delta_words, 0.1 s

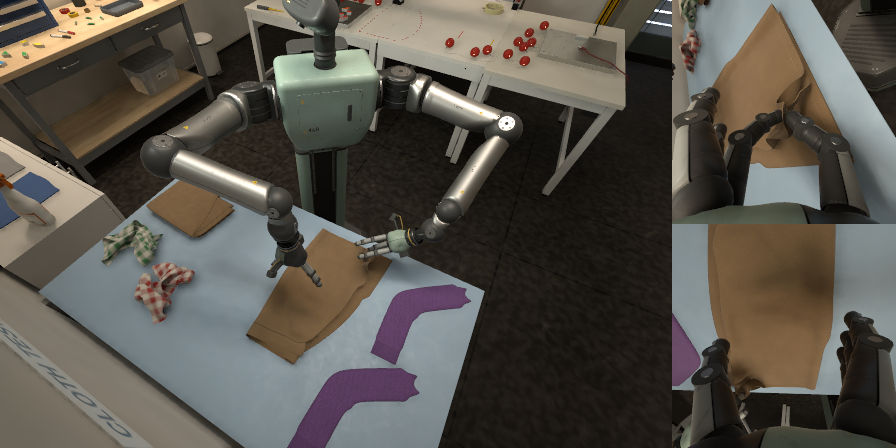R -116 881 473, 7 100 -4, -87 8 49, 126, tips 0 -75 145, 23 74 147, 0 74 147, -23 73 147. L 134 957 604, -74 67 10, 64 66 39, 0, tips 0 11 146, 23 -78 145, 0 -7 148, -23 -78 145. Base. Camera 1824, 0 80 60, 100 0 0

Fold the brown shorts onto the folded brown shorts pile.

R right 0t500500501i500500500m500500500 L right 18 down 3 tipaway 1 tipleft 8t500487494i500500499m500522489r500500500 B500500500
